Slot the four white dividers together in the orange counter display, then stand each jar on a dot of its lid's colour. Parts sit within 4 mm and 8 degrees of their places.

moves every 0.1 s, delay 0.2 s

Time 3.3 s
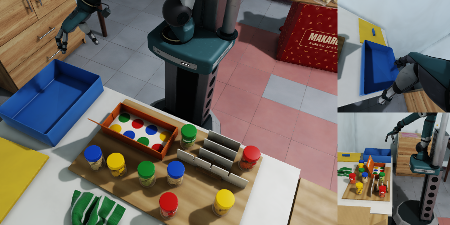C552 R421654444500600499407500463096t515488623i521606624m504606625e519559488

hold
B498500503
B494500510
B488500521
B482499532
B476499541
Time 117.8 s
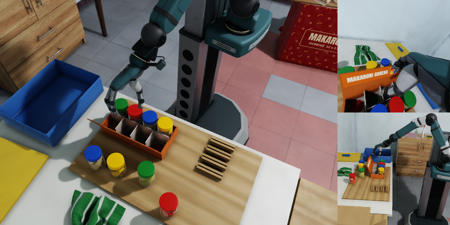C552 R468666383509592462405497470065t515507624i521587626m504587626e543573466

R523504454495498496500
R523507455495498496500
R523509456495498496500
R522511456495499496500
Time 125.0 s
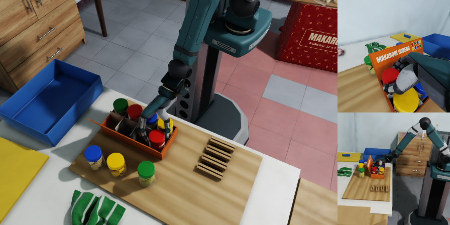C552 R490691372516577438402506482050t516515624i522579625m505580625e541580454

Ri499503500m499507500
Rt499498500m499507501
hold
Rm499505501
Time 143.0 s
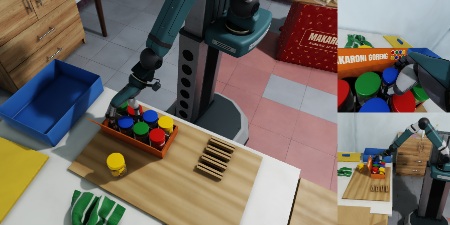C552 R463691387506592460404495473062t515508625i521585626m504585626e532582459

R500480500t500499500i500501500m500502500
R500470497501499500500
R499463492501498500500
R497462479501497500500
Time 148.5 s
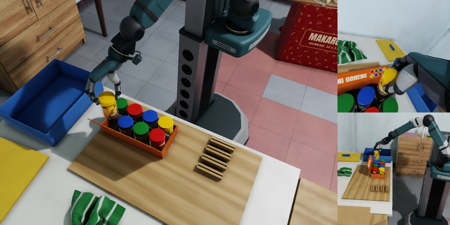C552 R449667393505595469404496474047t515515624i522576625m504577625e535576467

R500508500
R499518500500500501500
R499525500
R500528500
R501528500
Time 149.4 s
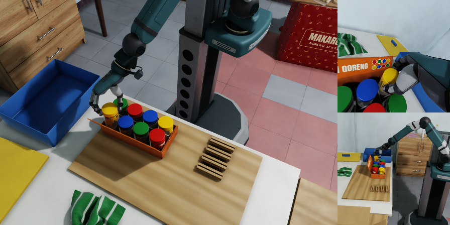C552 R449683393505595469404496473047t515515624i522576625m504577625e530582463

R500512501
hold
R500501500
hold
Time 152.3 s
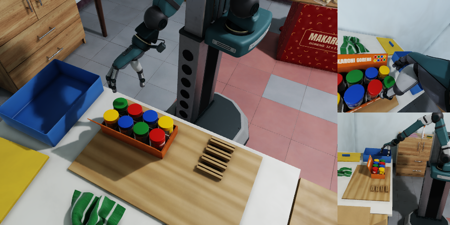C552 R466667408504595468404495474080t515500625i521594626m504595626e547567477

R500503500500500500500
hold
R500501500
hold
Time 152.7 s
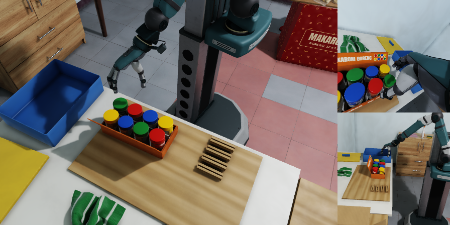C552 R467668408504595468404495474080t515500625i521594626m504595626e547567477

hold
hold
hold
hold
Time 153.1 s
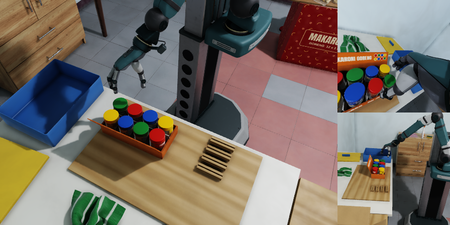C552 R467668408504595468404495474080t515500625i521594626m504595626e547567477

hold
hold
hold
hold
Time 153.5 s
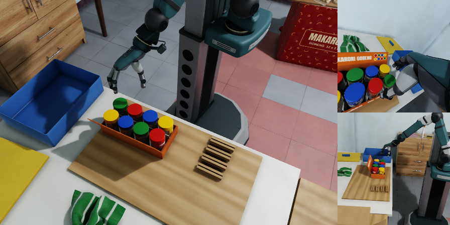C552 R467668408504595468404495474080t515500625i521594626m504595626e547567477

done
